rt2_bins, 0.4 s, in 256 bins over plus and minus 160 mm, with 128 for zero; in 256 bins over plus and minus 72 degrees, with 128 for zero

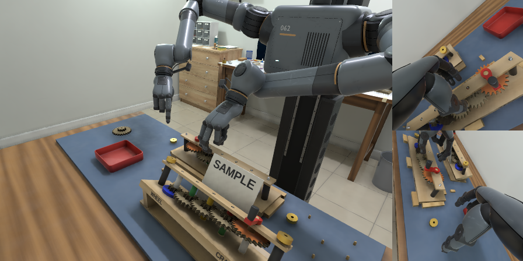R 495 -279 927, 1 0 -100, 71 71 1, 57, tips 17 -5 124, 28 94 126, 6 44 75, -13 40 67. L 502 -34 909, -1 0 -100, -100 0 1, 45, tips 16 -16 123, 26 -78 125, 6 -77 124, -13 -40 67. Camera 958 362 1260, -62 -64 -45, -73 68 3

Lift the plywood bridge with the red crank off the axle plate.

0 128 128 128 128 128 128 170 128 140 117 127 118 116 128 128 128 128 128 128 127 128 118 128 128 128 137 128 128 128 128 128 128 128 128 128 128 128 128
